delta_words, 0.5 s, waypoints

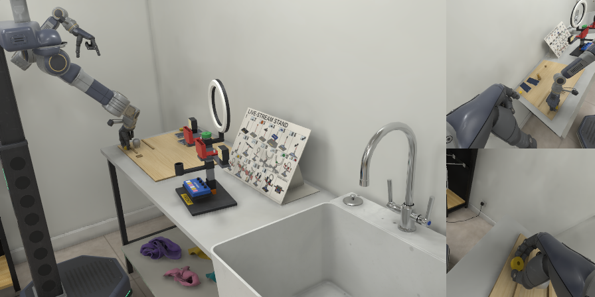R -562 800 2224, 0 100 1, -52 0 85, 24, tips 15 25 125, 24 64 125, 6 65 126, -10 40 66, -21 39 60. L -710 333 2344, 1 98 -18, -100 0 -9, 62, tips 15 5 124, 15 -99 126, 6 -44 74, -10 -40 66, -21 -40 59. Base. Camera 828, -3 36 93, 100 8 0

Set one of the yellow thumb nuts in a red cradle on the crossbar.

R right 0 close 17t501509498i499498499m500496498r500500497l500500497 L right 0 close 1t500499500m500500499r500500500l500500500
